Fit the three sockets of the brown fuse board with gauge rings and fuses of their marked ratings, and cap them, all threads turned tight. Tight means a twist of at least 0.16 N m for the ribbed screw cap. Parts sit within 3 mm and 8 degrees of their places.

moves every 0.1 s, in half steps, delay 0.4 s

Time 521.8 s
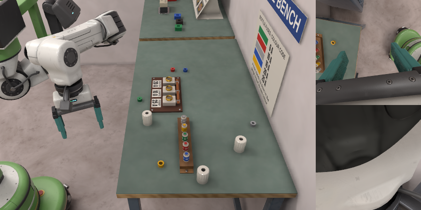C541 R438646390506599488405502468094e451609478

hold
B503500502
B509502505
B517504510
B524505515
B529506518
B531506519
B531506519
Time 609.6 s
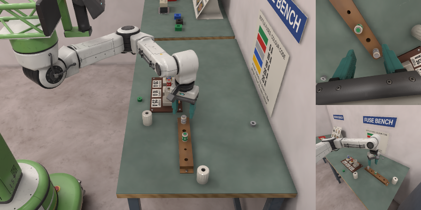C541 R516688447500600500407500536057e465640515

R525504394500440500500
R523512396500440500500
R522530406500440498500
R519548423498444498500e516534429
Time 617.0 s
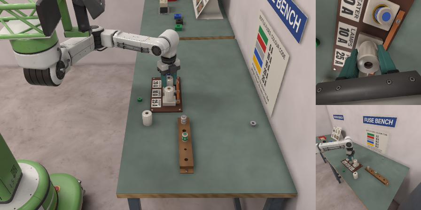C541 R504704520500600500589500546041e420650541

R498502500500610500500e498504500
R498500500500610500500
R498500500500608500500e500500500
R498500500500608500500e502508498
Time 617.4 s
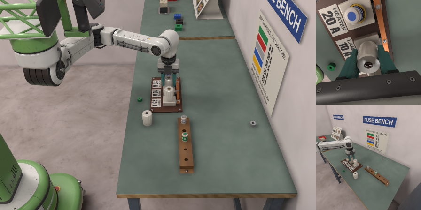C541 R504704520500600500597500477041e420646541

R498502500500610500500
R498502500500610500500
R498502500500608500500e500502500
R498502500500608500500e502510498
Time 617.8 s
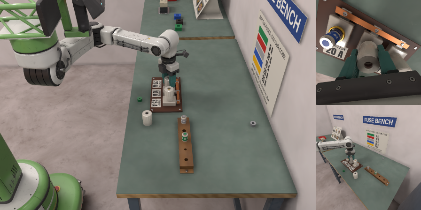C541 R504705520500600500551500414041e420646542

R498500500500608500500e498506500
R498502500500608500500e498504500
R498502500500608500500
R498502500500608500500e500500500
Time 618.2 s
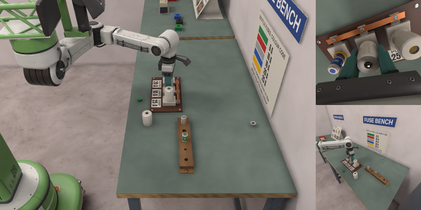C541 R504705520500600500472500404041e420646542

R498502500500608500500e498506500
R498502500500608500500
R498502500500608500500e500500500
R498502500500608500500e502508498
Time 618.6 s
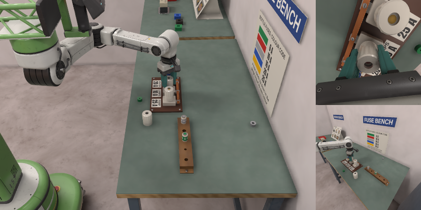C541 R504705520500600500412500453041e420646542

R498502500500608500500
R498502500500608500500e500498500
R500500500500608500500e498504500
R500502500500608500500
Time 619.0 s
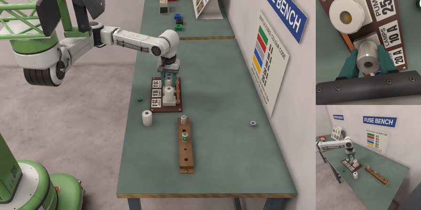C541 R504705520500600500405500531041e420646542

R500502500500602500510e498506500
R498502500500572500507
R498502500500538500500
R498502500500514500500
